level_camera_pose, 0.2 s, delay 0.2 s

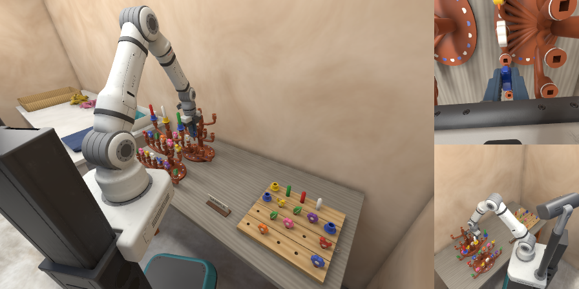R -169 507 939, 0 100 1, 62 -1 78, 14. Base. Camera 667, -4 53 85, 100 8 0
R458627485500600501562499578014 B500500500

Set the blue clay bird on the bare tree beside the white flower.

R457633484500600501562499578000
